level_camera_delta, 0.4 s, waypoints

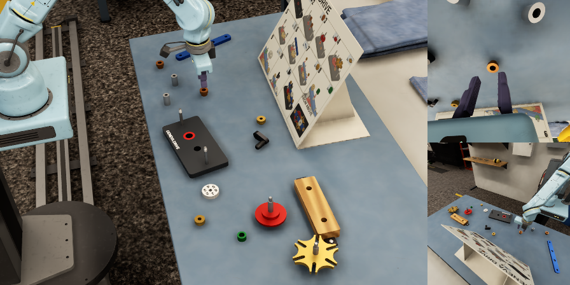R -108 1006 1429, -1 100 0, -21 0 98, 33. Camera 1064, -5 66 75, 100 7 0

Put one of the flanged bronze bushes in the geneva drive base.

R502535500
